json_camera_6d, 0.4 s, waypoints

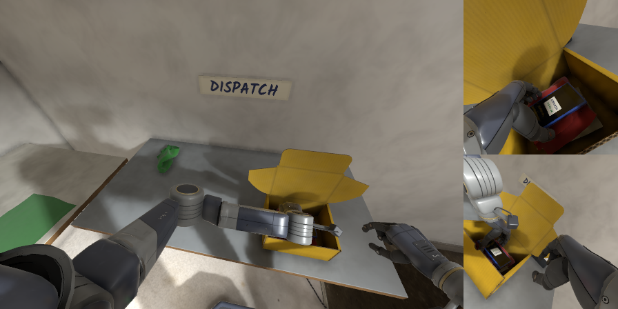R 387 233 466, -10 35 93, -18 -93 32, 14, tips 14 27 124, 15 68 125, 6 43 74, -10 40 66, -21 39 60. L 232 265 640, 10 74 66, -23 66 -71, 77, tips 15 -1 124, 21 -93 126, 4 -93 125, -12 -93 122, -28 -94 107. Base. Head 10 42. Camera 688, 0 -74 -67
{"right": {"position": [0.387, 0.233, 0.466], "rotation": [-0.979, 0.136, -0.151, -0.179, -0.929, 0.325], "gripper": 0.014, "thumb": [0.014, 0.027, 0.124], "index": [0.015, 0.068, 0.125], "middle": [0.006, 0.043, 0.074], "ring": [-0.010, 0.040, 0.066], "little": [-0.021, 0.039, 0.060]}, "left": {"position": [0.232, 0.265, 0.640], "rotation": [0.967, 0.086, -0.239, -0.234, 0.663, -0.711], "gripper": 0.077, "thumb": [0.015, -0.001, 0.124], "index": [0.021, -0.093, 0.126], "middle": [0.004, -0.093, 0.125], "ring": [-0.012, -0.093, 0.122], "little": [-0.028, -0.094, 0.107]}, "base": [0.000, 0.000, 0.000], "head": [0.175, 0.735]}

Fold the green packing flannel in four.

{"right": {"position": [0.387, 0.233, 0.466], "rotation": [-0.979, 0.137, -0.151, -0.180, -0.929, 0.324], "gripper": 0.014, "thumb": [0.015, 0.027, 0.124], "index": [0.015, 0.067, 0.125], "middle": [0.007, 0.043, 0.074], "ring": [-0.010, 0.040, 0.065], "little": [-0.021, 0.039, 0.060]}, "left": {"position": [0.208, 0.189, 0.562], "rotation": [0.965, 0.093, -0.243, -0.242, 0.667, -0.704], "gripper": 0.077, "thumb": [0.015, -0.001, 0.124], "index": [0.021, -0.093, 0.126], "middle": [0.004, -0.093, 0.125], "ring": [-0.012, -0.093, 0.122], "little": [-0.028, -0.094, 0.107]}, "base": [0.000, 0.000, 0.000], "head": [0.175, 0.735]}
